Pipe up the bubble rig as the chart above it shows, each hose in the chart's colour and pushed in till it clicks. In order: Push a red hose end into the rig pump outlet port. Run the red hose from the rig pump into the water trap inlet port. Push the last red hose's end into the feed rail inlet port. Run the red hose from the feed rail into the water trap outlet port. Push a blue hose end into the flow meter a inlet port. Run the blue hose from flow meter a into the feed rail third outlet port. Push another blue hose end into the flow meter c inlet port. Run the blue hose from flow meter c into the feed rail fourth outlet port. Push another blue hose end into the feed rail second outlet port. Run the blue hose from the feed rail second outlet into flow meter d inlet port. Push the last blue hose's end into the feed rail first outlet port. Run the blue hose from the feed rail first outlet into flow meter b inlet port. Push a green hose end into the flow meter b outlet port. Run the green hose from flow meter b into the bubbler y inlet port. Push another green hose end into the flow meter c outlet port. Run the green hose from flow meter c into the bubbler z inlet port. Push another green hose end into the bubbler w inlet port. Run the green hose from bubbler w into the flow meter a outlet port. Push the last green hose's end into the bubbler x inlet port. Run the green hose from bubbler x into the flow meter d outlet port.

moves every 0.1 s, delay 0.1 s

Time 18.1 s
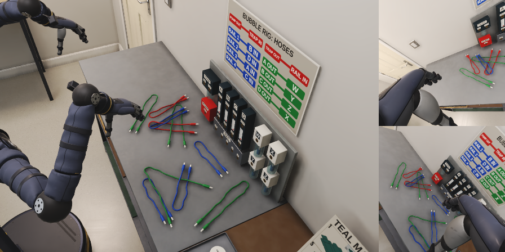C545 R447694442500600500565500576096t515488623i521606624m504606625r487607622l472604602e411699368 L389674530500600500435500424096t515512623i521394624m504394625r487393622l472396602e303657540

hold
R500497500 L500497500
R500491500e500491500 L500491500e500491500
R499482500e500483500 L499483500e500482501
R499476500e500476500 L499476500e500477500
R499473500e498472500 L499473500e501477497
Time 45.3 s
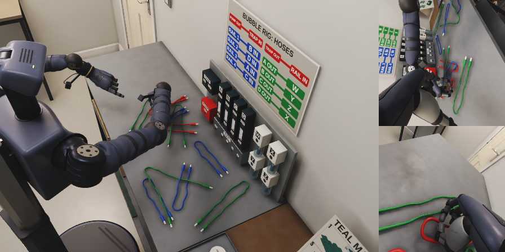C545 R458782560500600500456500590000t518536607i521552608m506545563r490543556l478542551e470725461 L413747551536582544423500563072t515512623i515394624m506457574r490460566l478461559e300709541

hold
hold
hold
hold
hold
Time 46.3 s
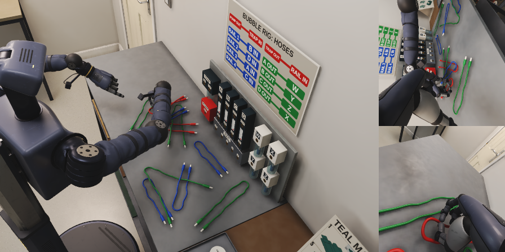C545 R458782560500600500456500590000t518536607i521552608m506545563r490543556l478542551e471724461 L413747551536582544422500563072t515512623i515394624m506457574r490460566l478461559e300709541

R494478495500494500500
R493471494500492500500
R490463493500491500500
R488458492500489500500
R488457491500489500500
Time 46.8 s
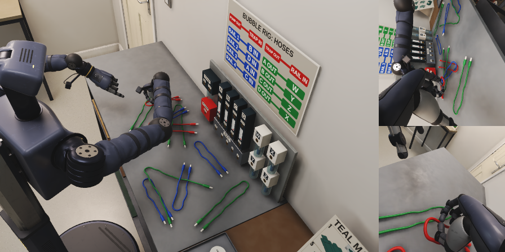C545 R454767557500600501445499583000t518536607i521552608m506545563r490543556l478542551e476719459 L413747551536582544423500563072t515512623i515394624m506457574r490460566l478461559e300709541

R488456491500489500500
R487457491499489500500
R488456491499488500500e502477505
R489456490500488500500e503476504
R491457488500489500500e503480502
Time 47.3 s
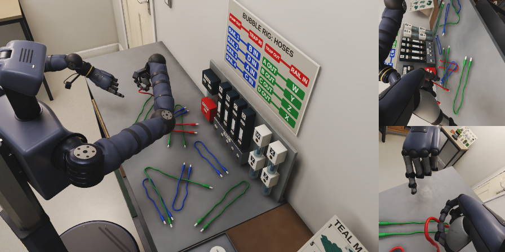C545 R447743552500600500428500570000t518536607i521552608m506545563r490543556l478542551e479710460 L413747551536582544423500563072t515512623i515394624m506457574r490460566l478461559e300709541

R498461481499489501500e508482496
R506465475499490501500e513486491
R516474469500492500500e520492483
R522484466500494500500
R527493464
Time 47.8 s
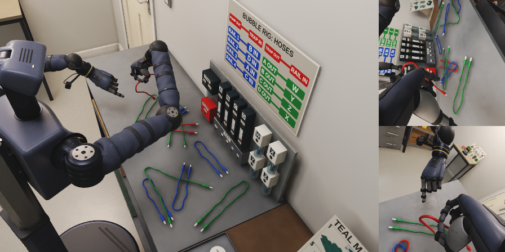C545 R451725538500600501417500555000t518536607i521552608m506545563r490543556l478542551e488702454 L413747551536582544423500563072t515512623i515394624m506457574r490460566l478461559e300709541

R529499465499498501500
R531502465499498500500
R531502466500498500500
R530502466500498500500
R530501465e517502467
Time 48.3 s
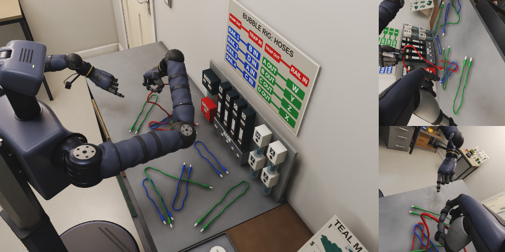C545 R466725521500600501415500553000t518536607i521552608m506545563r490543556l478542551e497705440 L413747551536582544423500563072t515512623i515394624m506457574r490460566l478461559e300709541

R530501465499499500500
R530501466499498500500
R530502466
R529503466500498500500
R524507465
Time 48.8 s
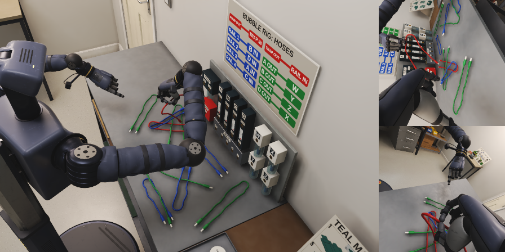C545 R482726503500600501414500550000t518536607i521552608m506545563r490543556l478542551e505707423 L413747551536582544423500563072t515512623i515394624m506457574r490460566l478461559e300709541

R516513466499499500500
R499523474499499500500e503509471
R483531483
R473535489
R470535492
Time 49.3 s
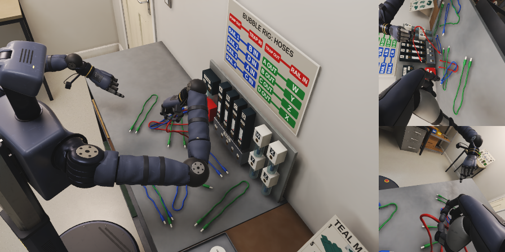C545 R483737489500600500413500549000t518536607i521552608m506545563r490543556l478542551e507712406 L413747551536582544423500563072t515512623i515394624m506457574r490460566l478461559e300709541

R470534492
R471534492
R471534492
R470534492
R470534492
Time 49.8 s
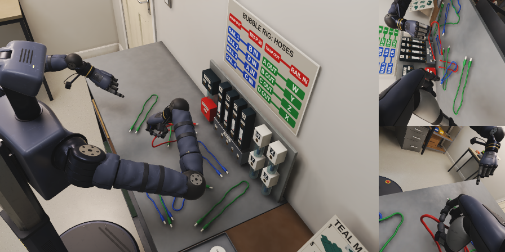C545 R466758484500600500413500549000t518536607i521552608m506545563r490543556l478542551e504723399 L413747551536582544423500563072t515512623i515394624m506457574r490460566l478461559e300709541

R471534492
R472534492e494513494
R472535492
R473535492
R474535493
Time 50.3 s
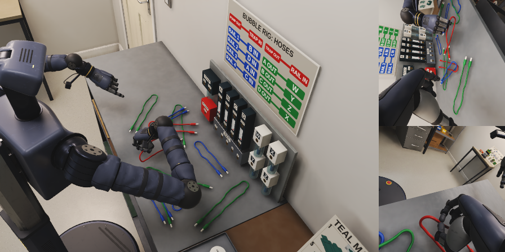C545 R452775480500600500413500549000t518536607i521552608m506545563r490543556l478542551e501729397 L413747551536582544423500563072t515512623i515394624m506457574r490460566l478461559e300709541

R477531494
R482526495
R488517496
R494510497
R497504499
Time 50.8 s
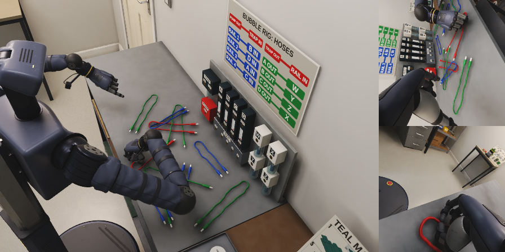C545 R442788477500600500413500549000t518536607i521552608m506545563r490543556l478542551e497737396 L413747551536582544423500563072t515512623i515394624m506457574r490460566l478461559e300709541

hold
R500500500
hold
hold
hold
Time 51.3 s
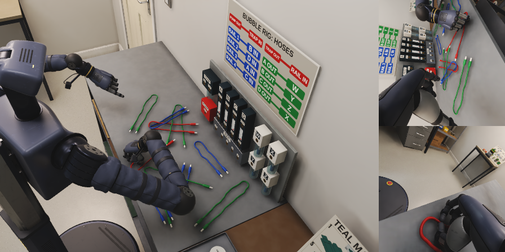C545 R442789477500600500413500549000t518536607i521552608m506545563r490543556l478542551e497738396 L413747551536582544423500563072t515512623i515394624m506457574r490460566l478461559e300709541

hold
Rt500508496i500493495r499500500
Rt499498501i499504500m500499504r499499502l500499501
Rt498485503i497521502m500500507r500498506l501498506
Rt497479503i495528502m500499510r500498509l501498505
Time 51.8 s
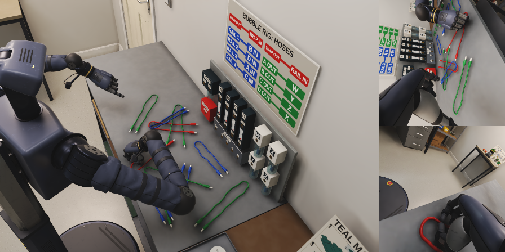C545 R442789477500600500413500549000t518535607i520554608m506544565r490542557l478541552e497738396 L413747551536582544423500563072t515512623i515394624m506457574r490460566l478461559e300709541

Rt498482502m500499508
Rt499490500r500500504l500500502
Rt499495499
Rt500496499r500500501l500500502
Rt500499500
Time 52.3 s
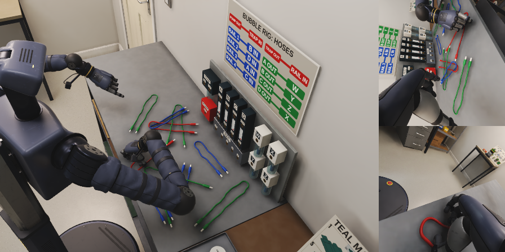C545 R442789477500600500413500549034t515513609i515580610m506543574r490540566l478540557e497738396 L413747551536582544422500563072t515512623i515394624m506457574r490460566l478461559e300709541

Rl500500501
Rl500500501
hold
hold
Rl501499501
Rt500501500
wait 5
R500498500
R500493500
R501485501
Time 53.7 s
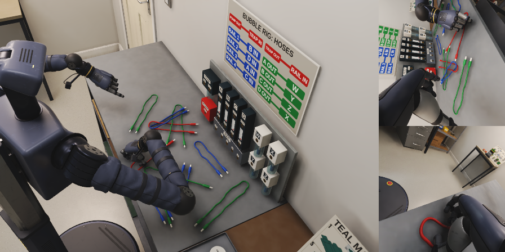C545 R442788477500600500413500549033t515514609i515580610m506543574r490540566l479539560e497737396 L413747551536582544423500563072t515512623i515394624m506457574r490460566l478461559e300709541

R501476502
R505470509
R513470522
R520473535
R523478542
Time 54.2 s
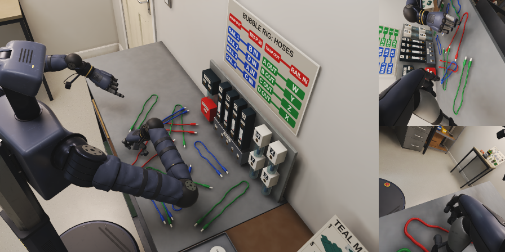C545 R446775484500600500413500549033t515514609i515580610m506543574r490540566l479539560e499734401 L413747551536582545422500563072t515512623i515394624m506457574r490460566l478461559e300709541

R524482543
R525483543
R525483543
R525483544e496484538
R523484542
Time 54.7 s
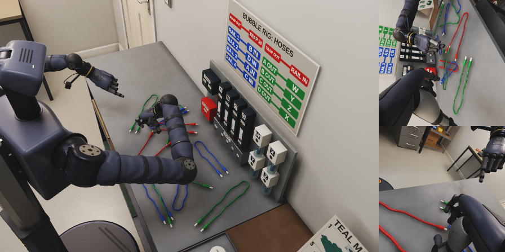C545 R459765507500600500413500548033t515514609i515580610m506543574r490540566l479539560e498729420 L413747551536582545422500563072t515512623i515394624m506457574r490460566l478461559e300709541

R520486535
R515490526
R511493518
R507495511
hold
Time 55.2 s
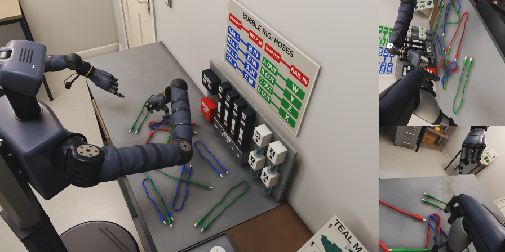C545 R467759522500600500413500549033t515514609i515580610m506543574r490540566l479539560e495722436 L413747551536582544422500563072t515512623i515394624m506457574r490460566l478461559e300709541

hold
hold
R500492500
R500484500
R500482500
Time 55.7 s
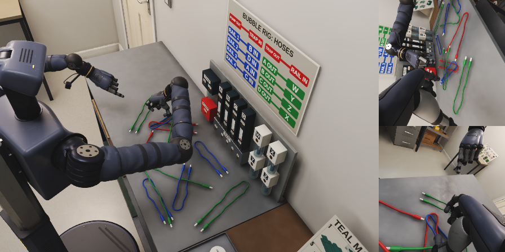C545 R468756523500600500413500549033t515514609i515580610m506543574r490540566l479539560e495720437 L413747551536582544423500563072t515512623i515394624m506457574r490460566l478461559e300709541

R500486500
R500492500
hold
hold
hold
R500505500e501504499 L500505500e500507500
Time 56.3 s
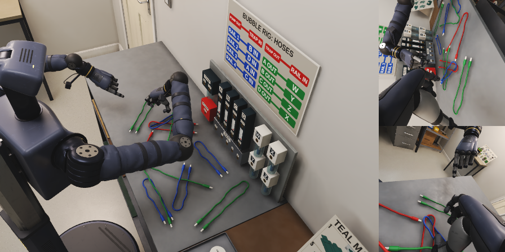C545 R467752523500600500413500549033t515514609i515580610m506543574r490540566l479539560e495719437 L413747551536582544423500563072t515512623i515394624m506457574r490460566l478461559e300709541

R500513500e501512499 L500513500e500515500
R500521500e500520499 L500521500e500521500
R500524500e500523499 L500523500e500522500
R500523500e500523500 L500522500e500522500
R500517499e500518500 L500516500e500519500
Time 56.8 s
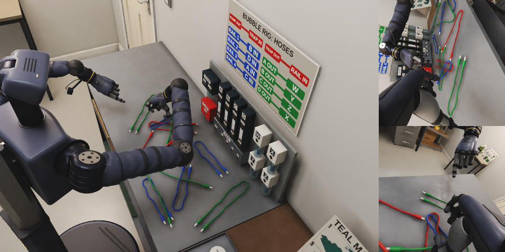C545 R467761523500600500413500549033t515514609i515580610m506543574r490540566l479539560e495726437 L413757551536582544423500563072t515512623i515394624m506457574r490460566l478461559e300717541

R500508499e500509500 L500508499e500511500
L500502499
hold
R500500500
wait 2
B500500492
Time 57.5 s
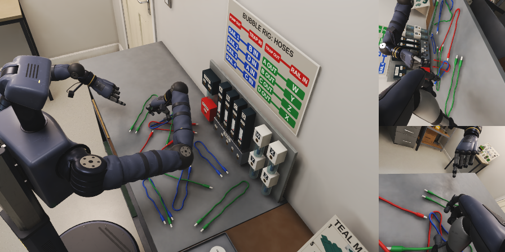C545 R467764523500600500413500549033t515514609i515580610m506543574r490540566l479539560e495731437 L413760551536582544423500563072t515512623i515394624m506457574r490460566l478461559e300722541

B500500476
R501500499 L501500499 B500500460
B500500456
R502500498 L502500499 B500500464
B500500482
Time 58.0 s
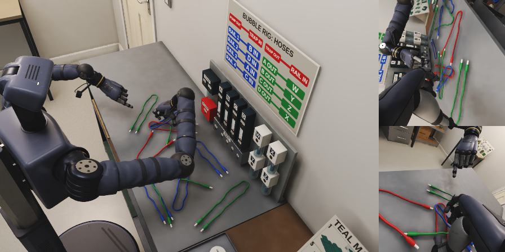C545 R477764513500600500418500557033t515514609i515580610m506543574r490540566l479539560e496731425 L426760546540582541429500570072t515512623i515394624m506457574r490460566l478461559e312722547

R497499502 L497500502
L497500502
hold
hold
hold
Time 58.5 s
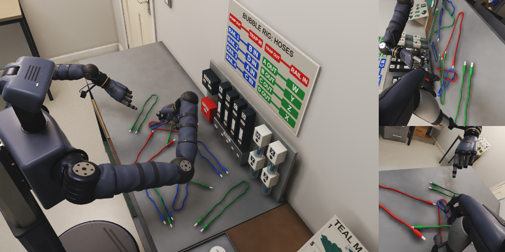C545 R479764511500600500419500559033t515514609i515580610m506543574r490540566l479539560e496731422 L429760545542582539431500573072t515512623i515394624m506457574r490460566l478461559e316722549

hold
hold
R492502505499497501500t501503497i501497497
R483504511498495501500t502511497i502488498
R474506518497492502500t502512498
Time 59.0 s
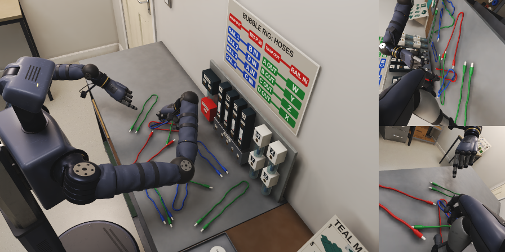C545 R478765511499600500419500558032t516515609i515579609m506543574r490540566l479539560e496731423 L429760545542582539431500572072t515512623i515394624m506457574r490460566l478461559e316722549

R467507522496489503500t501510499
R460508526494487503500t499500499i500499499m500500499r500500499l500500499
R457509528494487502500t499496500i500497500m500501500r500500499
R461508525495488502500t500497500m500501500r501500500e468490542
R469506520496490502500t501503500m500500501r500500501e473484534
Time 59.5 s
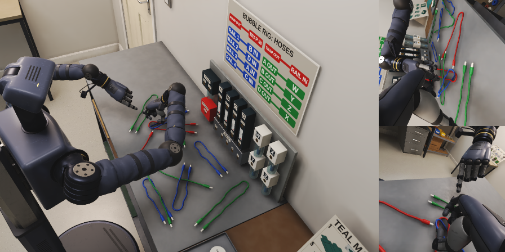C545 R460769523496599490409500541017t516524606i517568608m506544574r490540566l479539559e483730443 L429760545541582540431500572072t515512623i515394624m506457574r490460566l478461559e316722549

R479504514497493501500l500500501e479485524
R487503509499496500500t500504500e486491516
R493501505500498500500t500502499i500498499m500500499r500500499l500501500 Li500495498
Rt500502500i500501500 Li500492497
Li501490497
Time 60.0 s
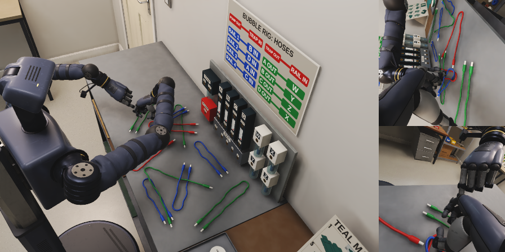C545 R449771529496599485404500529011t517528606i518564608m506544575r490540566l478539560e473724455 L429760546541582540431500572068t515512623i515401626m506457574r490460566l478461559e316722549

Ri499503500 Li501489497
Rr500500501l500499500 Li501489496
Ri499503500 Li502488496
R504503500i499503501m500500501 Li502488495
R510507498i499503501e503497498 Li502487495
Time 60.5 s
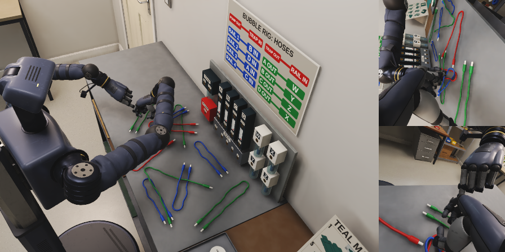C545 R449771529496599485404500529010t517529606i518564607m506544574r490540566l478539559e473724455 L429760546541582540431500572069t515512623i514399625m506457574r490460566l478461559e316722549

R517512496e505495498 Li502487495
R521515494e506496496
R518514494e504500497
R513509496i500499500 Li499505502
R507505498 Li499508503
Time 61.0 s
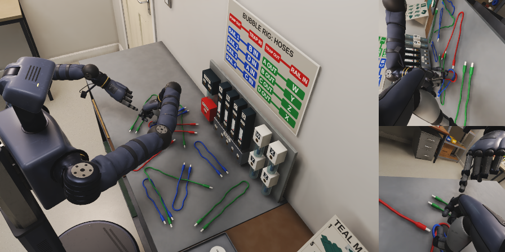C545 R458777527496599485404500529012t517529606i517567608m506544575r490540566l478539559e475723453 L429760545541582540431500572076t515512623i516386620m506457574r490460566l478461559e316722549

R503502499500501500500 Li499507503
Ri500499499
hold
Rt500501500i500498500
R499503497t500502499i500498499m500500499r500500499
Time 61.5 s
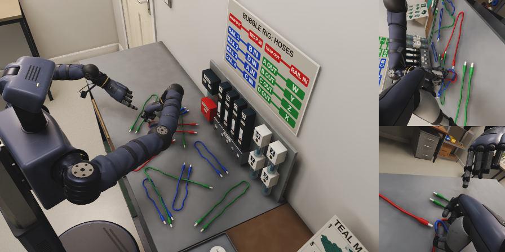C545 R459778527495599485405500530011t517529606i517566608m506544575r490540566l478539559e476724453 L429760545542582539431500573072t515512623i515394623m506457574r490460566l478461559e316722549

R498508494t500501500i500499500
R497515489t500501499i500498499
R496520487t501504499i501496499m500500498r500501498l501501498
R497521489t500500501i500500501m500500501r500500501l501500500
R498519494t500499501i500501501r500500501
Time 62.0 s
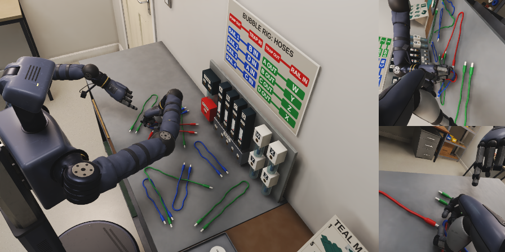C545 R458784523496599485405500530007t518531605i518563607m506544573r490540565l478539559e479728449 L429760545542582539431500573072t515512623i515394624m506457574r490460566l478461559e316722549

R499513499
R500508500t500499500
R500503500
hold
hold
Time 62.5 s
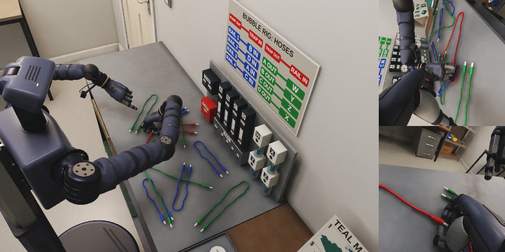C545 R457790521495599485405500530009t518530606i518564608m506543574r490540566l479539559e478731448 L429760545542582539431500573072t515512623i515394624m506457574r490460566l478461559e316722549

Rt500505500i500495500
hold
Ri500495500
Ri501495500
Rt500499500i500500501
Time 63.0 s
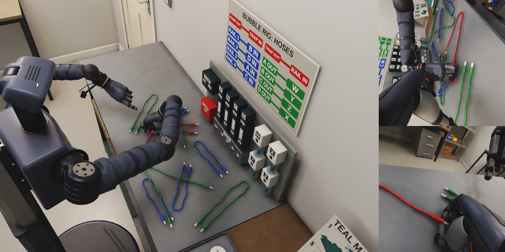C545 R457790521495599485405500530003t518534606i518559608m506543574r490540566l479539559e478731448 L429760545542582539431500573072t515512623i515394624m506457574r490460566l478461559e316722549

Rt500500499i500498499m500500499r500500499
Rt501503498i501495498m500500497r500500497l500501498
Rt501505498i501494498l501500497
Rm500500497r500500497l501500497
Rt500505498i501495498m500500497r500500497l501500498
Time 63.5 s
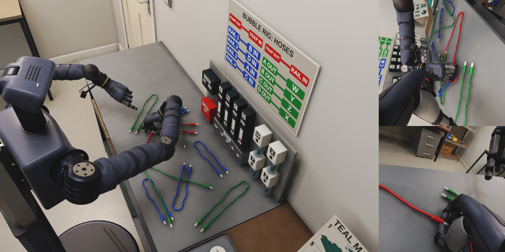C545 R457790521495599485405500530001t518534605i519557607m507544572r490540563l479539557e478731448 L429760545542582539431500573072t515512623i515394624m506457574r490460566l478461559e316722549

Rm500500497r500500497l500500498
Rm500500497r500500497l500500498
hold
Rt500505498m500500497r500501497l500501498
R501498500
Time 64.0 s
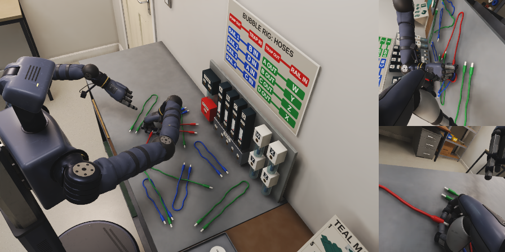C545 R457790521495599485405500530000t518535605i519557607m507544567r491540559l479539554e478731448 L429760545542582539431500573072t515512623i515394624m506457574r490460566l478461559e316722549

R501492500m500500497l500501498
R500486500i501494498r499501499
R500483499e506490499
R499484499m500501499r499501499l500501499e506489500
R500490500e503494500
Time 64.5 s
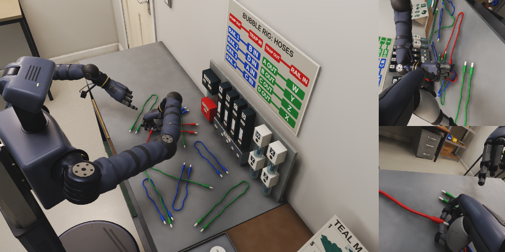C545 R457784521496599485405500530000t517535606i520556608m507544564r490541557l479541552e480729447 L429760545542582539431500573072t515512623i515394624m506457574r490460566l478461559e316722549

R500497500
Rm500501499r500501499
hold
R500498500t501508496i501492495m500500501r500501500 Lt500495502i500506502
R500492499t502513493i502488492l500500501 Lt500488502i500512502
R501483498t502515492i502486491 Lt500489501i500512501
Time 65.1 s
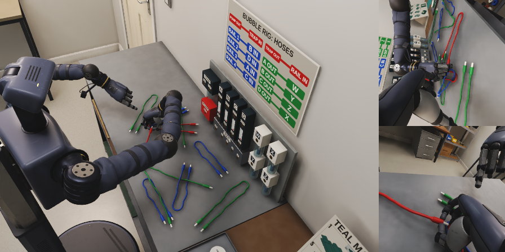C545 R457783521496599485405500530001t517535606i520556608m507545563r490543556l478541551e481727447 L429760545542582539431500573070t515511623i515396624m506457574r490460566l478461559e316722549

R502473497500502500500t502516492m500500499 Lt500489500i500511500
R503464495500503500500t502515492 L501500498t500491500i500510500
R504457489499505500500l501500499 L504500492500501500500t500489500i500512500
R505454483500508500500i503486491e523479477 L509500485501502499500t500489500i500511500
R507459474500512500500e528482465 L514501477502503498500t500491500i500511500
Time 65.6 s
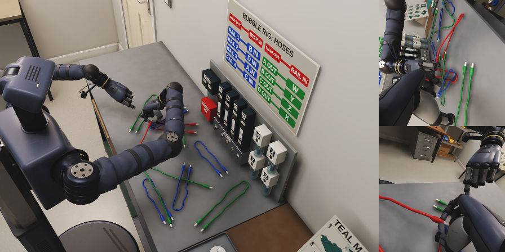C545 R458767519495599485406501534000t517536606i519556608m507545563r490543556l478541551e486721443 L430760544542582539432500573041t515493625i515416626m506457574r490460566l478461559e317723549

R509468467500516501500e529488457 L519502469502504498500t500491500i500512500
R509480463500518501500e527494450 L523502461502505498500t500491500i500511500
R508490461499518501500e523496447 L526502457503506497500t500490500i500506500
R507496460499518501500 L527503455503506496500t500499499i500504499
R507499461500518500500 L527502455502506496500t500491498i501511497m500500499r500500498l501500499
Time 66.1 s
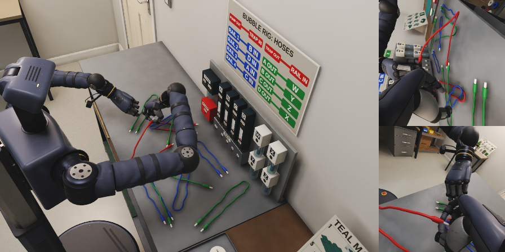C545 R463752500490599488422500562000t517536606i519556607m507545563r490543556l478541551e503715413 L442761524549578539439500579017t515477625i515433626m506457574r490460566l478461559e334734551

R508502461500518500500 L526502455502506497500t500495500i500501500m500500501r500500499l501500500
R511507463499518501500 L526503455502506497500t500492499i500506499m500500499
R517515467499517501500 L527503455502506496500t500502501i499496501m500499500
R523524474500516500500 L527503456502506496500t499501501m500500501r500500501
R528533486500512500500 L526503456502506497500t500502501m500500501
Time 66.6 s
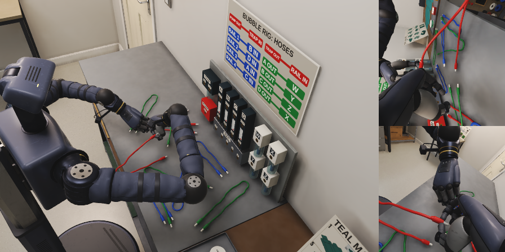C545 R469755482487599491444500583000t517536606i519556607m507545563r490543556l478541551e506716391 L456762502557573536447500585007t515470624i516439625m506457573r490460566l479461559e353744548

R529537496499508500500e497511487 L525502458502506497500
R526534504499504500500e498510498 L522502464502505497500
R520527506500502500500e499508504 L517502472501504497500i500499500
R513519505 L511502480500503498500
R508511503 L506501487500502499500
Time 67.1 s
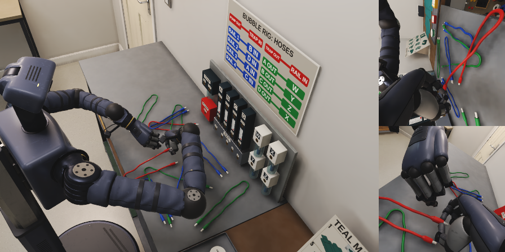C545 R482772480485599493456500590000t517536606i519556608m507545563r490543556l478541551e505722384 L469763482564569533455500589011t515472625i515435625m506457574r490460566l479461559e373751540

R503504502 L503500495500501499500
hold
hold
L499499500
R500500500
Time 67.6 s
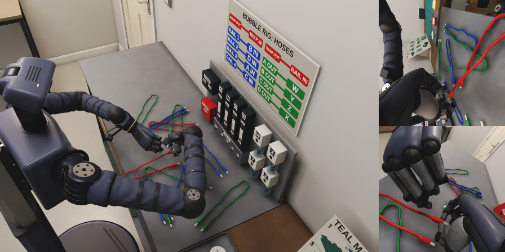C545 R484775481486599493456500590000t517536606i519556608m507545563r490543556l478541551e504723385 L471763479566568532456500590012t515472625i515435625m506457574r490460566l479461559e375752538

hold
L503502499501500499500
L506505498
L511509496501499498500
L516512495502498496500
